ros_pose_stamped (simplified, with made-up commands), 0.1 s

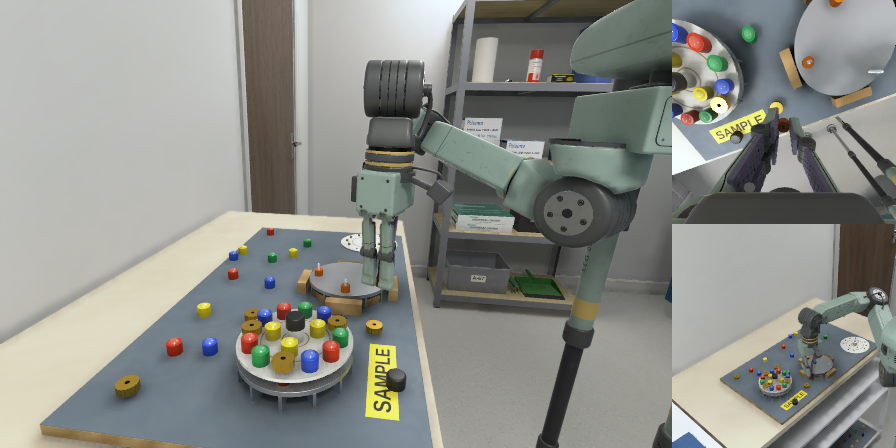R 538 125 106, 1 1 -100, -38 -92 -1, 13. Base. Camera 542 596 315, 13 -95 -28, -99 -14 2
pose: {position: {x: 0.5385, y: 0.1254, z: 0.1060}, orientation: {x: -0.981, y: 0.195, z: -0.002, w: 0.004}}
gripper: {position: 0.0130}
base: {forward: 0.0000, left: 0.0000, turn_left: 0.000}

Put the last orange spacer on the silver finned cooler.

pose: {position: {x: 0.5422, y: 0.0702, z: 0.1090}, orientation: {x: -0.981, y: 0.195, z: -0.001, w: 0.000}}
gripper: {position: 0.0001}
base: {forward: 0.0000, left: 0.0001, turn_left: 0.000}
